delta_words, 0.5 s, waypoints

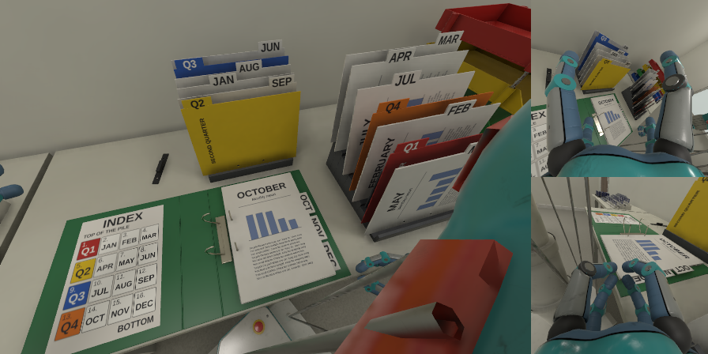R 192 432 98, -98 17 11, 18 58 79, 14, tips 0 -14 122, 14 0 123, 0 14 123, -13 0 122. L -310 140 154, 52 18 84, 9 -98 16, 126, tips 0 73 123, 73 0 123, 0 -73 123, -73 0 123. Base. Head -40 52. Camera 1215, 0 79 62, 100 0 0

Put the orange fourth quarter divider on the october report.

R right 55 up 138 away 16 tipaway 4 ccw 30 tipright 14 open 4t500498501i502500500m500502500r497500501 L right 0
